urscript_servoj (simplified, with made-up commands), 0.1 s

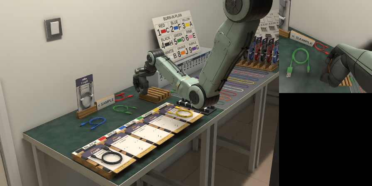R joints 28 20 90 -3 -71 4, 652 -296 52, 4 -2 -100, 84 -54 4, 8, tips 22 37 128, 24 76 130, 8 52 90, -13 48 80. Torso joints 665. Base. Camera -150 1061 679, 48 -80 -37, -87 -50 -4
servoj([0.4946, 0.3571, 1.5742, -0.0443, -1.2471, 0.0709])
rq_move(238)
set_thumb([0.022, 0.037, 0.128])
set_index([0.024, 0.076, 0.130])
set_middle([0.008, 0.052, 0.090])
set_ring([-0.013, 0.048, 0.080])
set_torso([0.665])
set_base([0.000, 0.000, 0.0000])

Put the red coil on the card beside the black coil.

servoj([0.4649, 0.4752, 1.3783, -0.0597, -1.1612, 0.0968])
rq_move(237)
set_base([0.000, 0.000, -0.0005])
